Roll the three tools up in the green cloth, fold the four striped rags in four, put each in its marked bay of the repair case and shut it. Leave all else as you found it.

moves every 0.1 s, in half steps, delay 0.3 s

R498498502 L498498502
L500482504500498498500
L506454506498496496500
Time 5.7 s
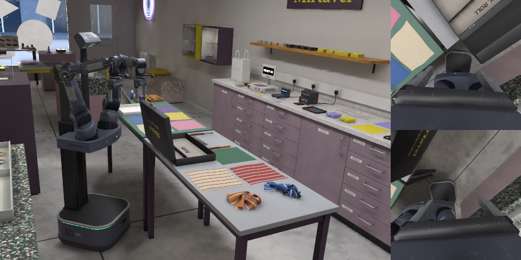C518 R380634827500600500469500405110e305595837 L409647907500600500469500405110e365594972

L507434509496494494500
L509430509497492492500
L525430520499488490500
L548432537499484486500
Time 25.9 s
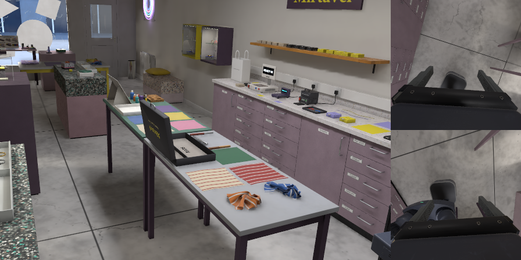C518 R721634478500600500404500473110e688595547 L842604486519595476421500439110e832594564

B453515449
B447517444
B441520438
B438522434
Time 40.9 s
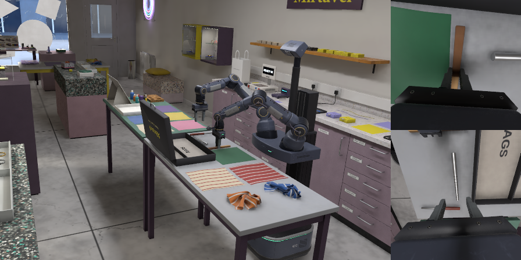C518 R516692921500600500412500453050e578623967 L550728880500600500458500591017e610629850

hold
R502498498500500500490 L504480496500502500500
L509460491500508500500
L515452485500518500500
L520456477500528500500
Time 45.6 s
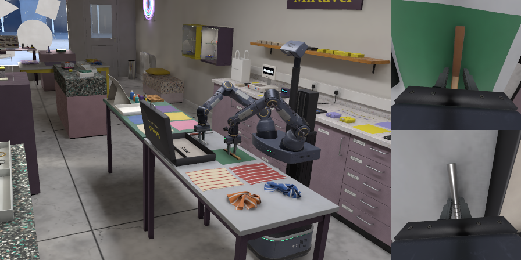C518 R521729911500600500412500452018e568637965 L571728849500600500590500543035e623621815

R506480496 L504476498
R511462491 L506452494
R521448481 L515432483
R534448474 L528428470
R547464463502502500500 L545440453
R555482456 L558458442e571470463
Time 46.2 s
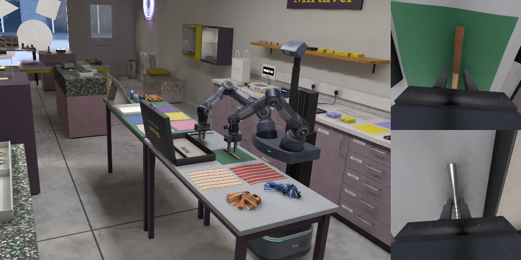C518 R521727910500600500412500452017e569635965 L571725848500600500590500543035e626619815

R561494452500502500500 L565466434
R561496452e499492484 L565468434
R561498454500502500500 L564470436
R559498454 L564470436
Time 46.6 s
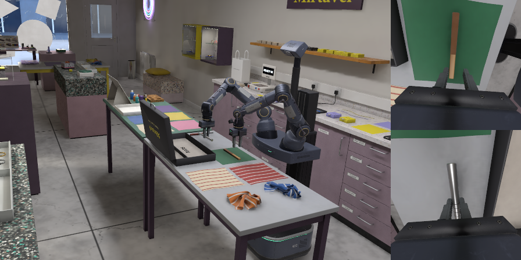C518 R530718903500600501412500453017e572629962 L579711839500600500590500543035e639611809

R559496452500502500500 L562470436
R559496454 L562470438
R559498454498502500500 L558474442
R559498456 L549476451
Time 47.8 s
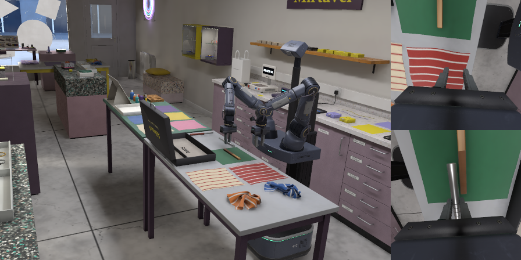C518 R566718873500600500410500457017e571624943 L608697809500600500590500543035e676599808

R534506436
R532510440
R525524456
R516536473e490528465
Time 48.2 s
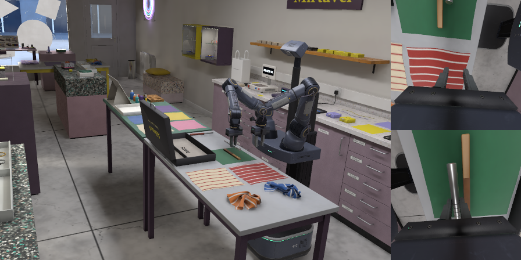C518 R574718861500600500410500457017e569626930 L608697809500600500590500543035e676599808

R507536490e487528481
R502532498
R500518502
hold
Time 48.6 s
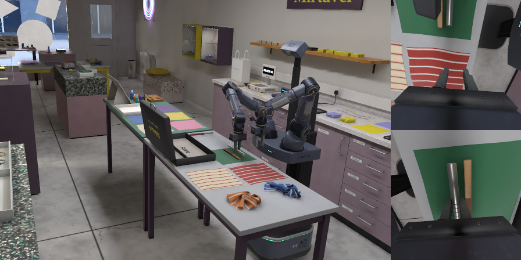C518 R580724849500600501409500458017e568630918 L608697809500600500590500543035e676600808

hold
hold
hold
R500498502
R500498504 L500498504
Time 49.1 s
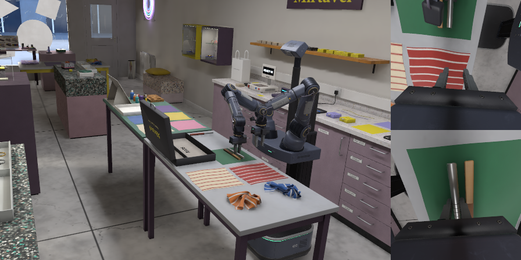C518 R580728849500600500409500458017e567633917 L608697809500600500590500543035e676599808

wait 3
R502500502500500500510
R502500502500500500505
hold
hold
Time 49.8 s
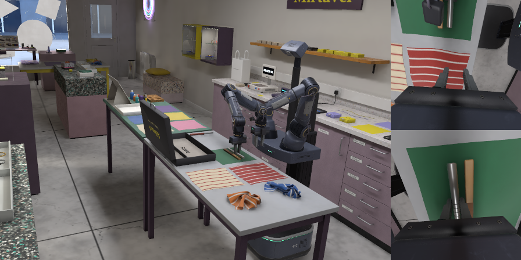C518 R580728849500600500409500458017e567633917 L608697809500600500590500543035e676599808

R500498500
hold
hold
hold
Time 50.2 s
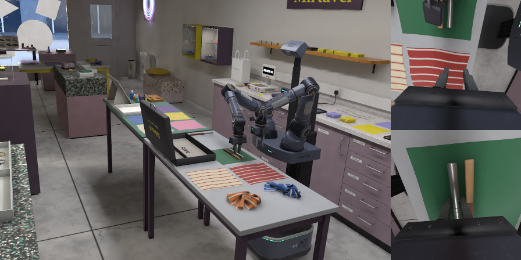C518 R580728849500600500409500458022e567633917 L608697809500600500590500543035e676599808

R502474502
R502446504
R495422514500504500500
R488418527500510500500
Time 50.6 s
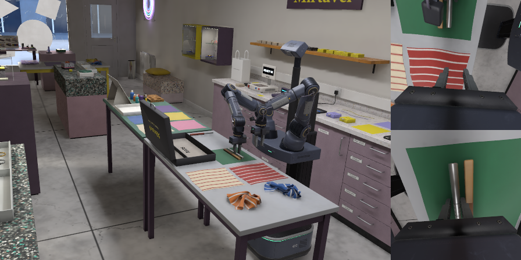C518 R579728849500600500409500458022e567633917 L608697809500600500590500543035e676599808

R475440548500522500500
R468470562500528500500e510476565
R475490548500520500500
hold
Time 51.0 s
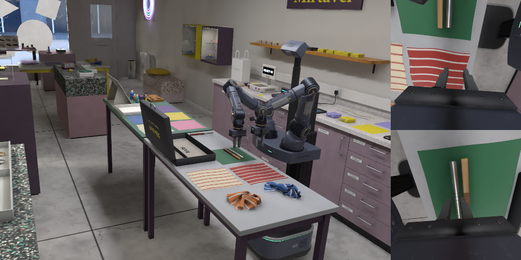C518 R578714852500600500408500461022e571625924 L608697809500600500590500543035e676599808

hold
hold
hold
hold
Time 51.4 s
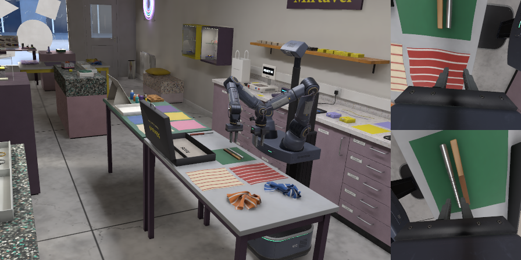C518 R573710861500600500404500473022e572622933 L608697809500600500590500543035e676600808

R482498533500514500517
R463496566500530500500
R456496583500536500500
R458496581500534500500
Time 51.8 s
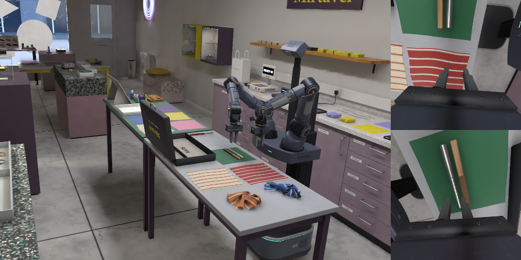C518 R573711861500600500403500474022e572622933 L608697809500600500590500543035e676600808

R459498579500534500500
R456498581500536500500e522488560 L502500500
R459498579500536500500
R456496581500536500500
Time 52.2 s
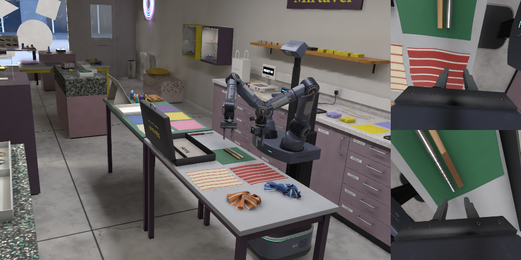C518 R564710878500600500400500499039e576617945 L608697809500600500590500543035e676600808

R459496579500534500500
R457496579500534500500
R457498579500534500500
R457496579500534500500
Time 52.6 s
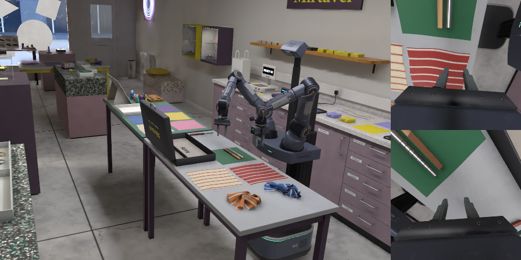C518 R555710895500600500403500525039e582614957 L608697809500600500590500543035e676600807

R459496579502536500500
R459496579502536502500e516500527
R459498579500534502500
R456498581500534500500
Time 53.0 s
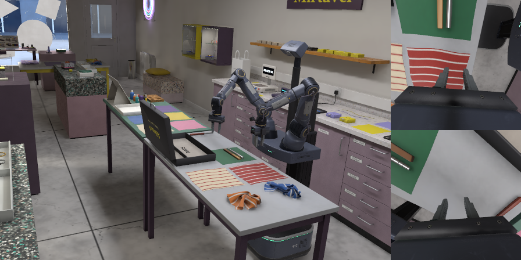C518 R545709911500600500413501549039e588612964 L608697809500600500590500543035e676600807

R459496579500534500500
R459496579500536500500
R457496579500536500500
R459498575502534500500
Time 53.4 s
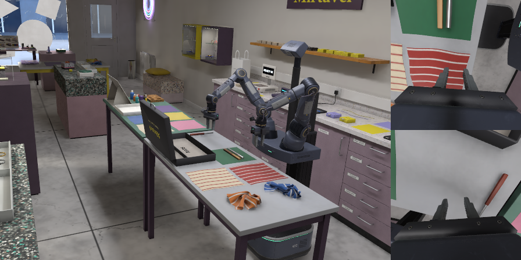C518 R536709928500600500428500569039e591612969 L608697809500600500590500543035e676600807

R463498572502530500500
R470496558500526502500
R475498548500522502500
R479498537500516500500
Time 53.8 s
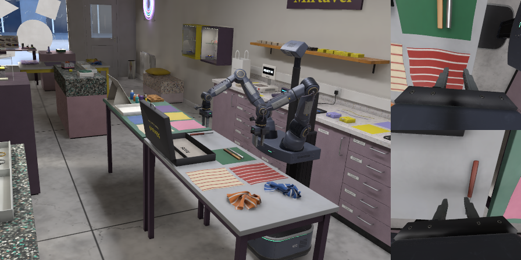C518 R527708945500600500448500585039e591614972 L608697809500600500590500543035e676600807

R491498521500508500500
hold
hold
R502498498502500500500
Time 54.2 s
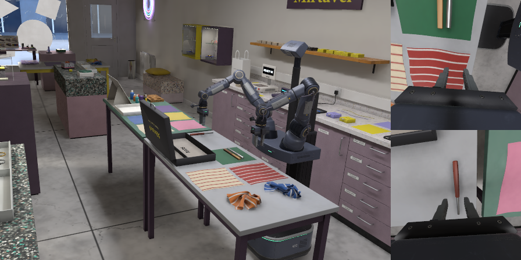C518 R522708954500600499461501592039e590616974 L608697809500600500590500543035e676600807

hold
hold
hold
hold
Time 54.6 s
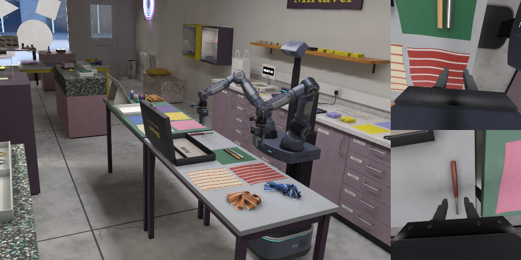C518 R522708955500600500461500592039e590616974 L608697809500600500590500543035e676600807

hold
R504498498
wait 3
R502514500e493510508
R502530500
R502548500
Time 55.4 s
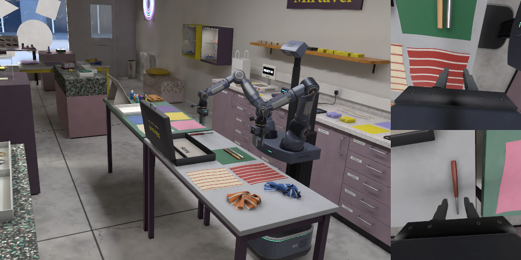C518 R522708954500600500461500592039e590616974 L608697809500600500590500543035e676600807

R500556498
R502562498
R502558500
R504546500
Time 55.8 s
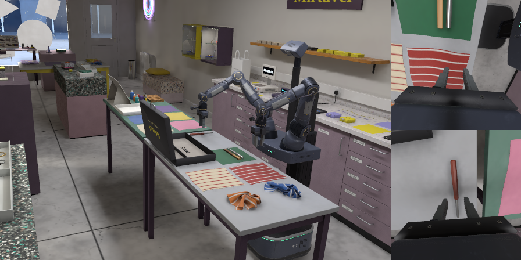C518 R522713954500600500461500592039e588618975 L608697809500600500590500543035e676600807

R502532500
R502514500
hold
hold
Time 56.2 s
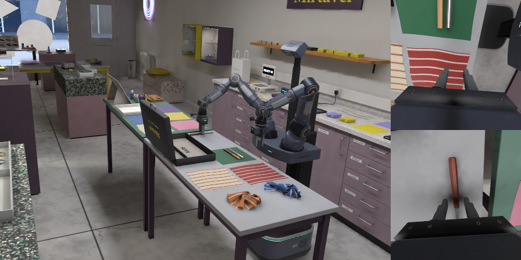C518 R522727954500600500461500592039e583623976 L608697809500600500590500543035e676600807

hold
R502498500500500500494
hold
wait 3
R502498500500500500494
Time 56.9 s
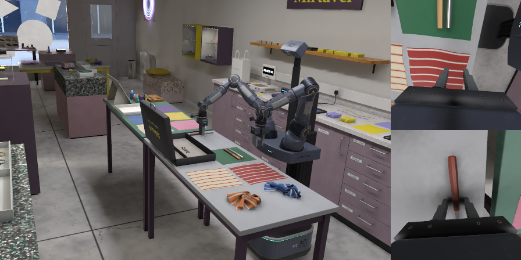C518 R522729954500600500461500592039e582624976 L608697809500600500590500543035e676600807

hold
R502498500500500500494
hold
R502498498500500502494
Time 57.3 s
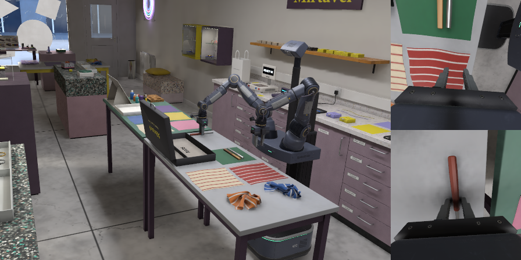C518 R522729954500600500461500592027e582624976 L608697809500600500590500543035e676600807

hold
R502498500500500500494
hold
hold
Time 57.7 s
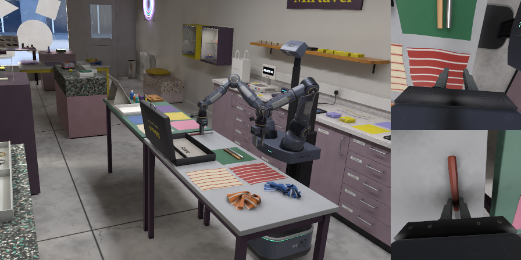C518 R522729954500600500461500592016e582624976 L608697809500600500590500543035e676600807

hold
hold
R502474498
R506448494500498500500
R513432479500490500500
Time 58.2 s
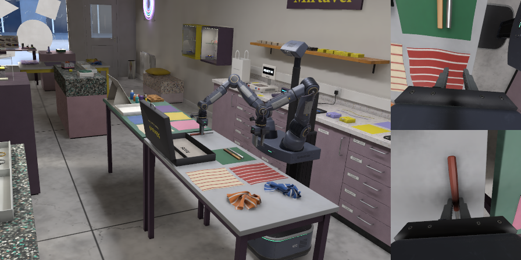C518 R522729954500600500461500592015e582624976 L608697809500600500590500543035e676600807

R525434460500482500500
R532454444500472500500e521476491
R534478436500468500500
R537494434500466500500
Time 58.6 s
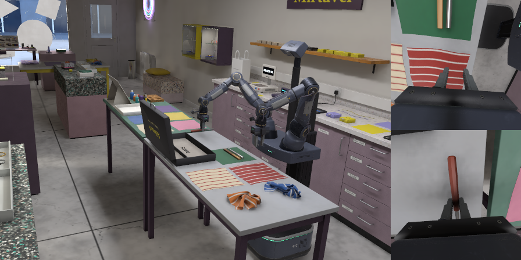C518 R524718951500600500457500590015e586620974 L608697810500600500590500543035e676600807

R537498432500464500500
R537498432500464500500
R537496434498466500500
R537496434498466500500
